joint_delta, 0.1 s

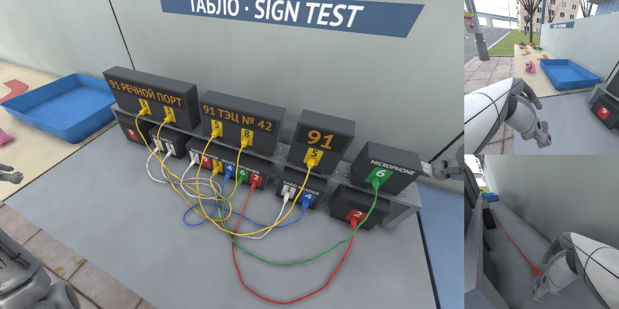R joints 10 60 3 79 102 -72 -15, 550 -536 863, -15 56 -82, 97 26 0, 15, tips 16 29 122, 18 73 124, 7 47 80, -11 44 72. L joints 11 23 44 138 23 -108 56, 446 560 1046, 58 -28 -77, -43 -90 0, 15, tips 16 -28 122, 18 -73 124, 7 -47 80, -11 -44 71. Torso joints 735. Base. Head 0 46. Camera 134 -1 1435, 69 0 -72, 0 -100 0

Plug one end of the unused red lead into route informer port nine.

R501497497499498502499501t500500500i500500500m500500500r500500500 L500500500500500500500499t500500500i500500500m500500499r500500499 B500500500
